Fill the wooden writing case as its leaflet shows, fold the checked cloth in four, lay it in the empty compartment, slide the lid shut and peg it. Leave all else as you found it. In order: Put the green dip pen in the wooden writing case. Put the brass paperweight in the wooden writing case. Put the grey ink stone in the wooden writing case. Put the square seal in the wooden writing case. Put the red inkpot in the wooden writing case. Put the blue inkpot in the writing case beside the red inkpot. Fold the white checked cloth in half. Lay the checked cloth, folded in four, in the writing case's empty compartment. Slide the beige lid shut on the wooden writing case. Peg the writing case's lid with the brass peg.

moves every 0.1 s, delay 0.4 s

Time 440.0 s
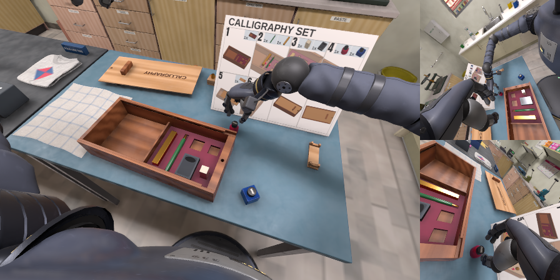C555 R521607347500600500431500572031t515524624i523570625m506570625r490540566l479539560e605552287 L460522325500600500400500496025t516473624i524433625m507433625r490460566l479461560e392537313 E516556

R499510500
hold
hold
hold
Rt500508500i500491500m500495500
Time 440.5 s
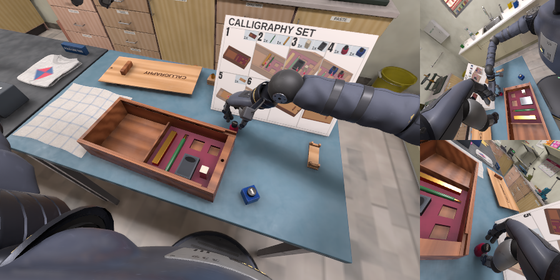C555 R520615347500600500431500572031t515524624i523570625m506570625r490540566l479539560e605557287 L460522325500600500400500496025t516473624i524433625m507433625r490460566l479461560e392537313 E516556

Rt500510500i500490500
Rt500504500i500494500m500495500
Rt500504500i500496500m500495500
Rt500499500i500499500m500497500
Rt501512497i499493498m500495498r500500499l500501499
Rt502520493i499490496m499493496r500500497l501500497
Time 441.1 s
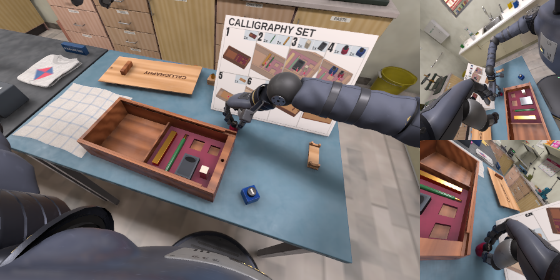C555 R520616347500600500431500572018t515531624i523562626m506566625r490540566l479539560e605557287 L460522325500600500400500496025t516473624i524433625m507433625r490460566l479461560e392537313 E516556

Rt502522492i498489496m499492496
Rt502519493m500491496r500500497l501501497
Rt502517494i498490497r500500497l501501497
Rm500492497
Rr500500497l500500498
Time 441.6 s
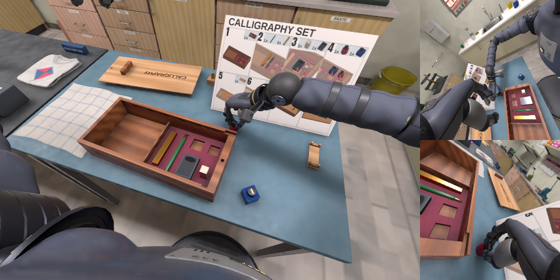C555 R520616347500600500431500572012t515534624i524560625m506562625r490540564l479539557e605557287 L460522325500600500400500496025t516473624i524433625m507433625r490460566l479461560e392537313 E516556

Rt502516495i499491497r500500497l500500498
R500493499t502515495m500493497l500500498
R500481500t502514495i498492497r500501498l500501498
R495469501499494499500t502514496r500501498
R488462503499484498500t502513496m500494498l500501499
R482461504498476497500r500501499l500501499
